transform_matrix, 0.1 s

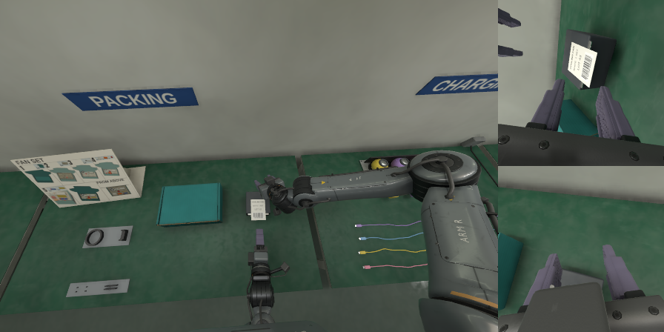R 483 -85 194, 63 23 -74, 34 -94 0, 55. L 260 -50 142, 86 -6 -50, -50 3 -87, 42. Base. Camera 222 -4 899, 44 -3 -90, -6 -100 0
right matrix: 0.700 0.341 0.628 0.483 0.253 -0.940 0.228 -0.085 0.668 -0.001 -0.744 0.194; gripper: 0.055
left matrix: -0.073 -0.498 0.864 0.260 -0.997 0.035 -0.064 -0.050 0.002 -0.866 -0.499 0.142; gripper: 0.042
base: 0.000 0.000 0.000

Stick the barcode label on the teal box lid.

left matrix: -0.074 -0.498 0.864 0.259 -0.997 0.035 -0.065 -0.050 0.002 -0.866 -0.499 0.143; gripper: 0.040
